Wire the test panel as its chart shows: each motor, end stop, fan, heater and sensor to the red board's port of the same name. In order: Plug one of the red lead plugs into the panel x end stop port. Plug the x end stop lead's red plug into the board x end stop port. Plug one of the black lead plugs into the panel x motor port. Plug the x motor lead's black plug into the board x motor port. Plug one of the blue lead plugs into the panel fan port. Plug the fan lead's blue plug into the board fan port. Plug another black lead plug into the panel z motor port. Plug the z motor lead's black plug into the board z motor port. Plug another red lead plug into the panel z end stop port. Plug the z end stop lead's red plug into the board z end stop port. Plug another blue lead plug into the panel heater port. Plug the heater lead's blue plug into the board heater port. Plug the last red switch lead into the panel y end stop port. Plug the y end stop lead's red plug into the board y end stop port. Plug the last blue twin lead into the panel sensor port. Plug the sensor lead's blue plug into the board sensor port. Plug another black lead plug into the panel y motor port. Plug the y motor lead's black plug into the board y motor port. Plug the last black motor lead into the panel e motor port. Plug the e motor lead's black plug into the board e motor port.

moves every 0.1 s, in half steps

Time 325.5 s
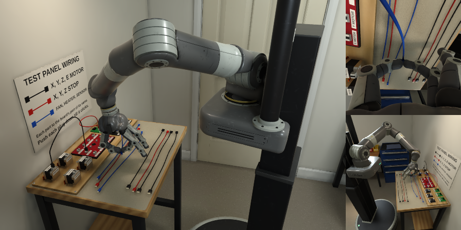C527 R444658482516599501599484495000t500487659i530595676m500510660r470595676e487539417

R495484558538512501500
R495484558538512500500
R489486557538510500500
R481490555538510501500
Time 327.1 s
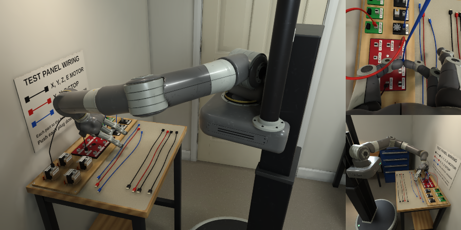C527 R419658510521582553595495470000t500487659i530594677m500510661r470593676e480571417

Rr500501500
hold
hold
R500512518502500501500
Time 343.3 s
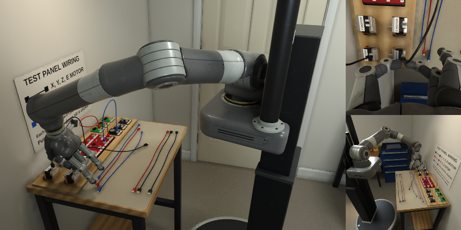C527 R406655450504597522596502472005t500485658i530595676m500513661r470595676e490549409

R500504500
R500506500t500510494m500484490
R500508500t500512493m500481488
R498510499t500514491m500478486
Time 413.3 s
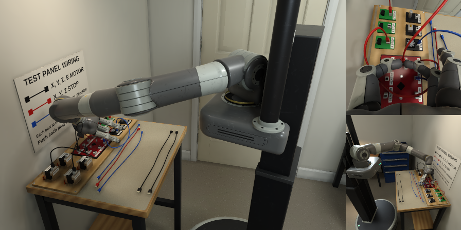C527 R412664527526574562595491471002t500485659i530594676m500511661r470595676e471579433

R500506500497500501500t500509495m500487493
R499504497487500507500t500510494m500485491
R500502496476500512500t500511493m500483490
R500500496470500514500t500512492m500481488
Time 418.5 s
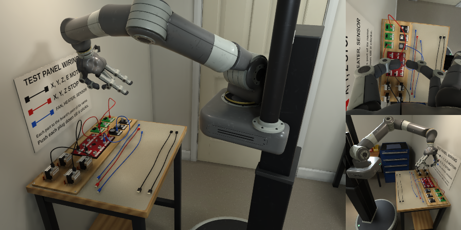C527 R423608526511592537597497478011t500482658i530625657m500516660r470625657e483527434

R600502498506492496500
R602502499505492494500
R603502497505492494500e549486449
R601502496505492496500e551488450
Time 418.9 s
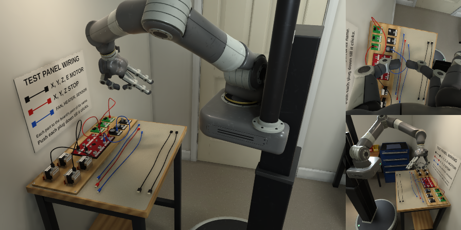C527 R445608525511591541599495484011t500482658i530625657m500516660r470625657e494521422

R600504498506492496500e550488456
R597518503507492495500
R591534506505490494500
R579552513505490494500
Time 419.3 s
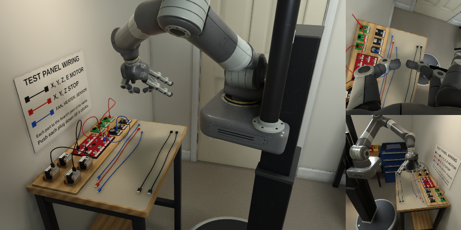C527 R463612526510589545599493491011t500482658i530625657m500516660r470625657e504519414

R566568520507490495500
R560576524507490495500
R556576522507490495500
R547564518506492496500
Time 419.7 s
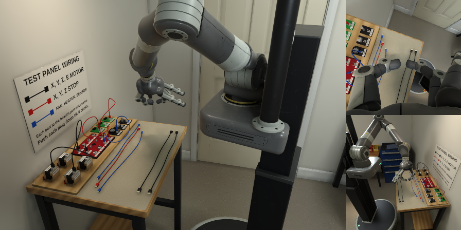C527 R478630531510586550599489499011t500482658i530625657m500516660r470625657e501521415

R536546514504494497500
R519526507
hold
R500500500
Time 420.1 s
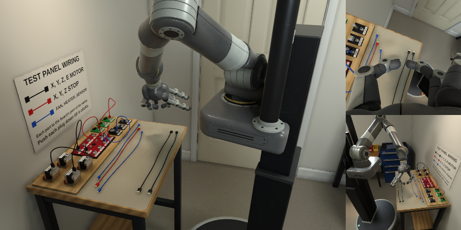C527 R482634532509585551599489501011t500482658i530625657m500516660r470625657e498520418

hold
R497506501t500503500m500497500
R490534502t500504498i500498502m500494497r500499501
R481566506500502500500t500502500i500500499m500498500r500499500
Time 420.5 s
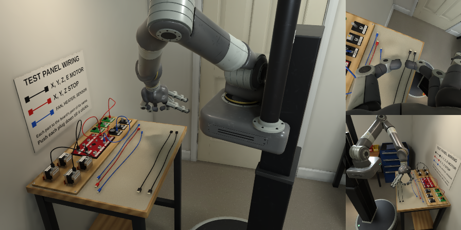C527 R481639532509585551599489501005t500484657i530624658m500512659r470625657e496522419

R473588509t500504498i500499501m500494497r500498501
R463592510t500499500i500501499m500501501r500500499
R446580513t500500501i500504496m500502501r500503497
R430564518499500502500t500499501i500503497m500503502r500503497
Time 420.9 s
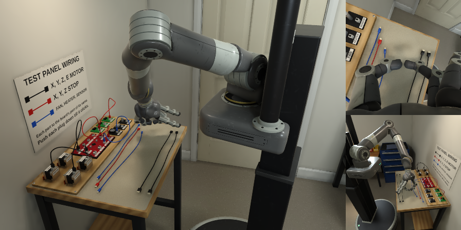C527 R471658536510585551599488500004t500485658i530623659m500513659r470619662e483534425

R430546518
R441530514i500503497
R459518510r500503497
R477510506
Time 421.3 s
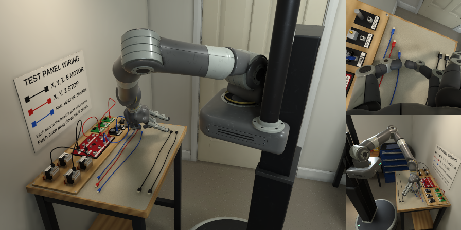C527 R459665539510585551599488499005t500484658i530622659m500513660r470616664e477545428

R489504503
hold
Rr500506495
hold
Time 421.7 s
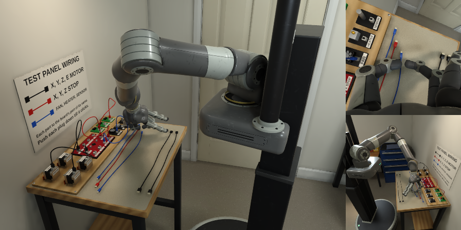C527 R459665539510585551599489500005t500484658i530622659m500513660r470617664e477546429

R499502502
R498516512r500505496
R497532523r500505496
R498536521r500505496
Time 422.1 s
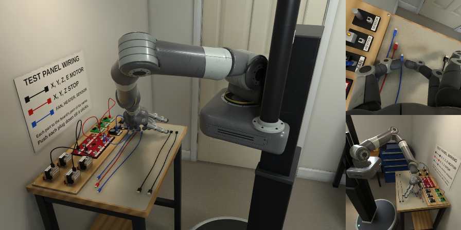C527 R458670542510585551599489499005t500484658i530622659m500513660r470621660e474548432

R498528512r500504496
R502518505
R500512500
hold
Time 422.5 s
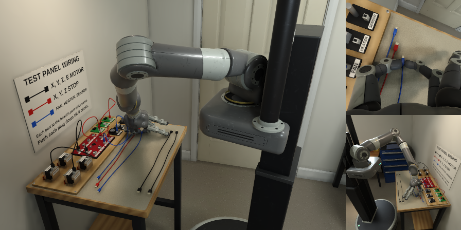C527 R458673543510585551599489500005t500485657i530622659m500513660r470624657e472551435

hold
Rt500503500i500503498m500496500
Rt500504500m500495500
Rm500495500
Rt500499500m500499500
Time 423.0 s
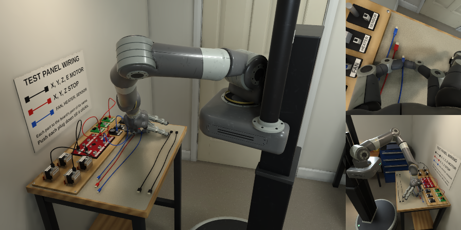C527 R458673543510585551599489500001t500487658i530624657m500511661r470624657e472551435

R502502501t500501499i500498502m500496498r500497502
Rt500502499i500494505r500494505
Ri500493506r500494505
Ri500492506r500495504
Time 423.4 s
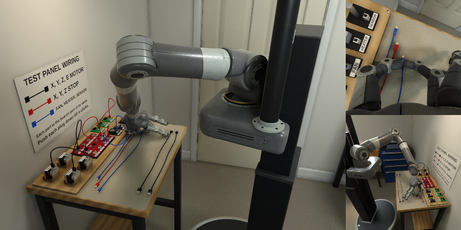C527 R458673543510585551599489500001t500486658i530621660m500510660r470621660e472551435

Ri500493505r500494504
Ri500494504r500494504
hold
R499500502t500503498m500495497r500497503
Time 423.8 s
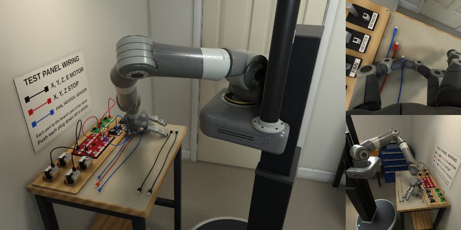C527 R458673543510585551599489500001t500486658i530612666m500510660r470617663e472551435

R499494502t500506497i500498502m500490495r500497503
R500486500t500507496i500496503m500490494r500495504
R500476500i500495503m500489494r500492505
R502472501i500494504r500492505
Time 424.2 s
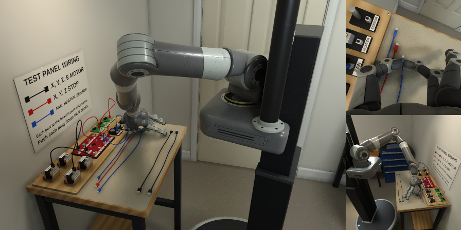C527 R458670543510585551599489500000t500486658i530609669m500510660r470612667e473549434

R502476501t500506497i500492504m500491495r500492505
R500484500i500492505r500492505
R500492500i500493504r500492505
Ri500494503r500491504
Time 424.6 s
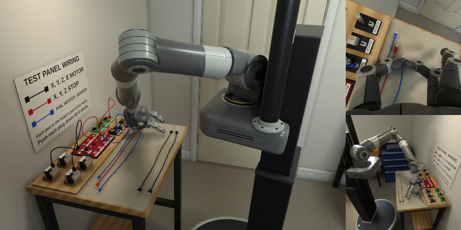C527 R458666543510585551599489500000t500486658i530600674m500510660r470602673e474546433

hold
Rr500495502
R504500502i500498501
R518498509
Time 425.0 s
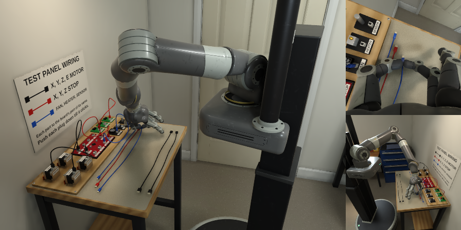C527 R458666543510585551599489500000t500486658i530596676m500510660r470595676e474546433

R540496518
R566496529
R579494534
R569494529t500507496m500489494
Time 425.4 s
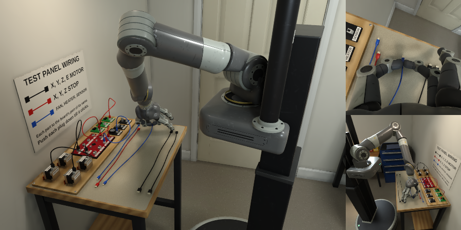C527 R473665550510585551599489500000t500486658i530595676m500510660r470595676e473537444

R550496521t500508495m500488493
R541498517t500509494m500486491
R541498517t500508495i500499500m500488493
R540496518497502501500t500509494m500486491
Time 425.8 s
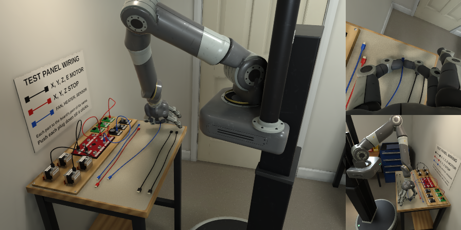C527 R481665553510585551599489500000t500486658i530594677m500510660r470595676e475524462

R541492521486504502500t500511493m500484490
R535486520475508505500t500512493i500501500m500482489
R507486508472510506500t500512492m500482488
R476486494472510506500t500511493m500483489e491512478
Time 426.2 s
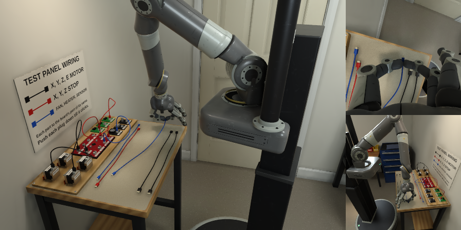C527 R486662556508593535600493495000t500487658i530595676m500510660r470595676e480515478

R455486483470510505500i500499500r500499501e492512485
R453486487466510505500m500482489e495506509
R452486489465510507500t500512492m500481488
R448486487465512507500
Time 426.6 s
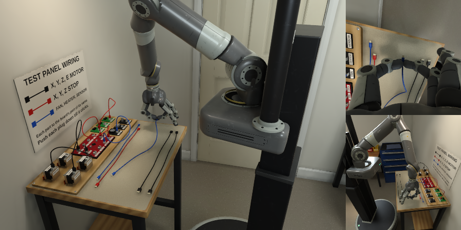C527 R476659552506599512599495489000t500487658i530594677m500510660r470594677e479516478

R447488484465512507500
R446488486462510508500
R448488487462510508500
R448488487464512509500
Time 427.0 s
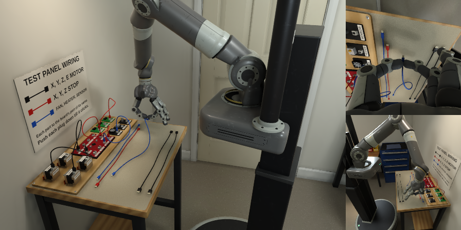C527 R464656548501599485598496482000t500487658i530594676m500510660r470594677e480517490

R446490490464512509500
R445496497462512508500
R445502503462512508500
R444508509463512510500
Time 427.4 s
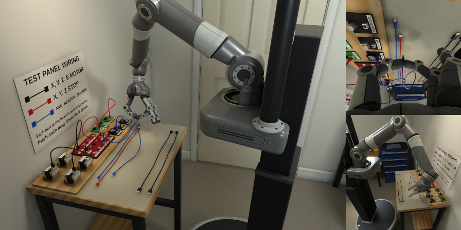C527 R452655547493591460596496474000t500487658i530594676m500510660r470594677e481523506

R443512514466510509500
R442516517469510509500
R437518517476508508500
R437516517487504504500
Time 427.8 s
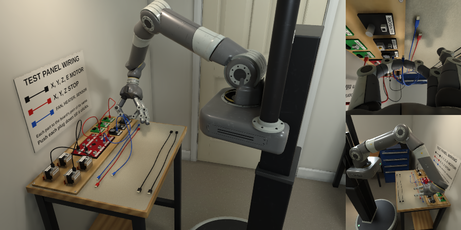C527 R441658550487582444595495469000t500487658i530594676m500510660r470594677e483536522

R446512513t500511493m500483489
R465510507t500510494m500485491
R482506504t500508494m500487492
Rt500506496i500499500m500491495
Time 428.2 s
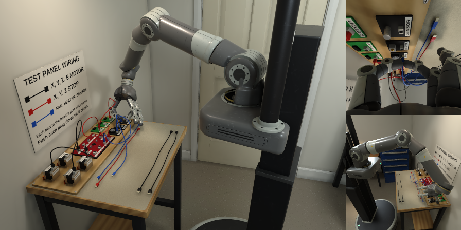C527 R432660553486581443595494469000t500487658i530594677m500510660r470594677e482543526

hold
R500500500502502501500i500501500
hold
hold
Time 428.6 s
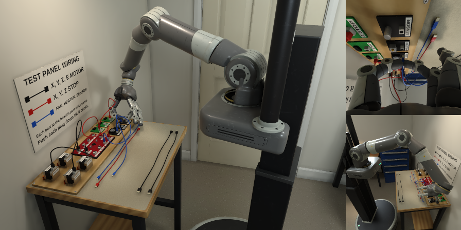C527 R432660553485581443595495468000t500487658i530595676m500510660r470594677e482542525

R498508504500496500500
R496516507500494500500
R499520506
R500516500
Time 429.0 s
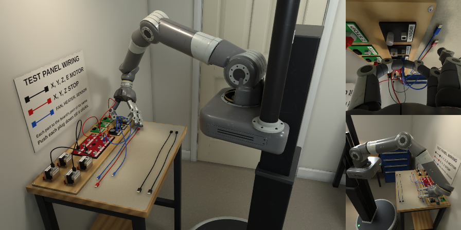C527 R432663554487581443596495471000t500487658i530595676m500510660r470594677e481546527

R499510497
R499508497
hold
R500504500503500499500t500507496m500489494r500501499
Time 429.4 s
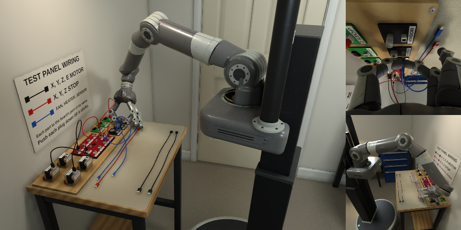C527 R432664553487581443596495471000t500487658i530595676m500510661r470594677e481547527

R501502503514500498500t500506496m500490494
R503500504527498496500t500507496
R502498505534498495500t500508495m500488493
R504498506535498493500t500506496i500499500m500490494r500499500
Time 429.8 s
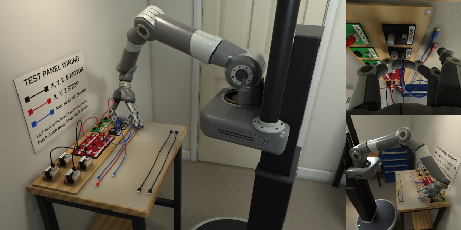C527 R432665554490591460596498471000t500487658i530595676m500510661r470595676e477541517

R504498506535498493500
R502498505535498493500t500507496m500489494
R501498503522498496500m500490495
Ri500501500m500488494r500501500
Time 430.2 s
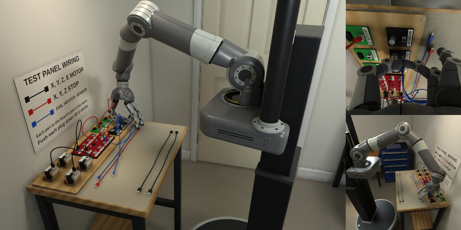C527 R433664556494597478596500472000t500487658i530593677m500510661r470593676e474535503

Rt500506496m500490494
Rt500507496m500489494
Rt500506496m500490494
R501502498t500507496m500488493
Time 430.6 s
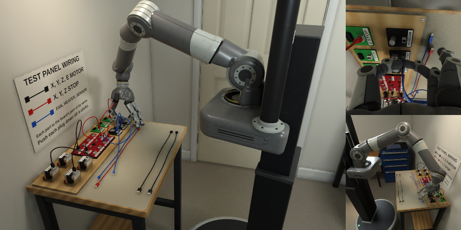C527 R433664556494597478596500472000t500487658i530595677m500510661r470595676e474535503

R500504500t500509495m500486492
R500506500m500485491
R501508498t500511493m500482489
R501510498t500513492m500480487
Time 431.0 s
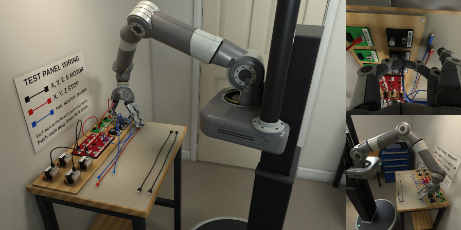C527 R433665556494597478596500472000t500487658i530595677m500510661r470595676e473536503

R503514499t500515491m500477485
R503516499t500516489m500475482
R502518496t500518488m500472479
R502518496m500471478
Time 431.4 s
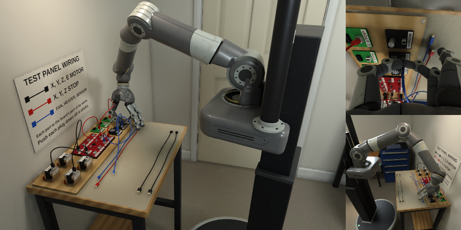C527 R433666556493597478596500472000t500487658i530595677m500510661r470595676e473536503

R502514496
hold
hold
R501506498
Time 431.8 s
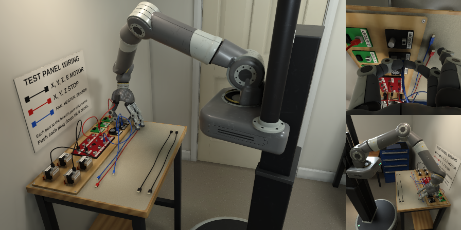C527 R433666556493597478596500472000t500487658i530595677m500510661r470595676e473536503

R501498498
R501496498
Ri500499500m500473480
Rm500472479
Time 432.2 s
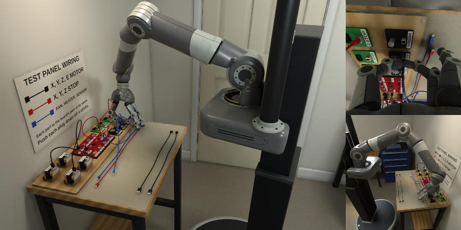C527 R433666556494597478596500472000t500487658i530594677m500510661r470595676e473536503

Rt500519487m500471478
Rt500514490i500501500m500477484
R501500498t500505497m500492495
R500502500t500499500i500500501m500501500
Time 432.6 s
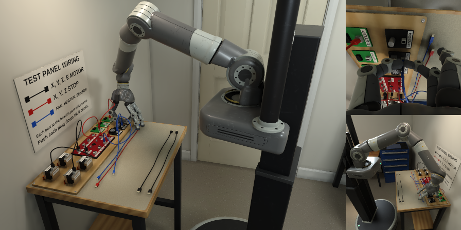C527 R433666556494597478596500472000t500487659i530595677m500510661r470595676e473536503

Rt500498500i500499500m500502500
R502500501t500496500m500504500
R503496504t500495500m500505500
R503490508t500495500i500516492m500505500r500514493
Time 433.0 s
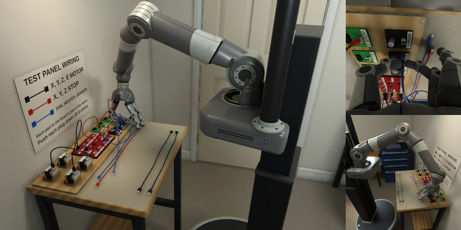C527 R433665556494597478596500472007t500483658i530594677m500514661r470595676e473536503

R505478516t500498499i500521489m500503499r500520489
R511464519i500522486r500522486
R527444514i500514490r500516489
R544430502i500511491r500511491
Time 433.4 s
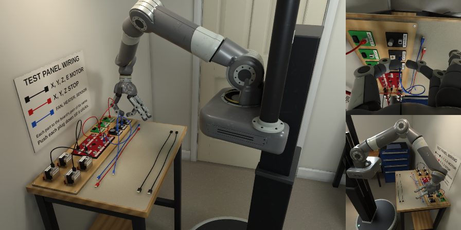C527 R438656559494597478596500472011t500482657i530618662m500516660r470620661e476531504

R554422492i500508494r500506495
R558424483r500502498
R555428472495496497500
R545436456491492495500r500505496
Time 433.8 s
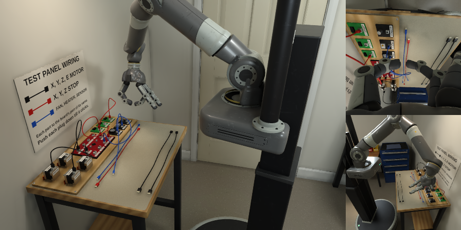C527 R450639554494597477597500474011t500482657i530624657m500516660r470621660e484515498

R525460434488490496500
R505486412488492496500
R491502403488492496500
R482508403490490497500
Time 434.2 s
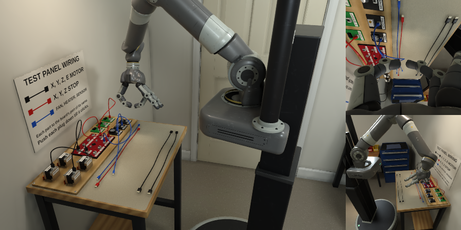C527 R450636535497595469598496480011t500482657i530624657m500516660r470625657e488508491

R483512406490490497500
R484512404488492496500
R482510403488492496500e495500466
R482510403490492497500e493502465
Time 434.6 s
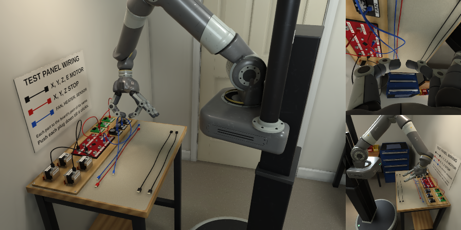C527 R446639514502592462599493487011t500482657i530624657m500516660r470625657e487507483

R482512403489492499500e496502469
R483512406489492499500
R484520409489492499500
R483530410489492499500
